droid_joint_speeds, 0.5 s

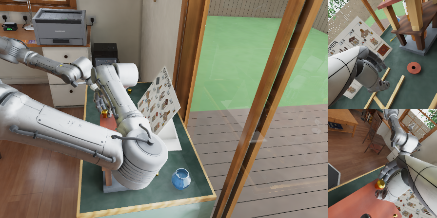R joints 54 41 -62 123 77 -63 -15, 472 12 288, 0 1 -100, -17 99 1, 36, tips 14 25 134, 26 76 135, 6 77 135, -11 44 71. L joints 21 51 -49 117 39 -52 16, 537 199 153, 0 0 -100, -71 71 0, 36, tips 14 -25 134, 26 -76 135, 7 -77 135, -11 -44 71. Torso joints 922. Base. Camera 205 -751 866, 48 67 -57, 84 -53 9

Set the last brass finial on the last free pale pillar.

[0.16, 0.05, 0.13, 0.10, 0.18, -0.09, 0.12, 0.65, 0.000, 0.000, 0.000, 0.000, 0.000, 0.000, 0.000, 0.000, 0.000, 0.000, 0.000, 0.000, 0.00, 0.00, 0.00, 0.00, 0.00, 0.00, 0.00, 0.66, 0.000, 0.000, 0.000, 0.000, 0.000, 0.000, 0.000, 0.000, 0.000, 0.000, 0.000, 0.000, 0.000, 0.000, 0.000, 0.000]
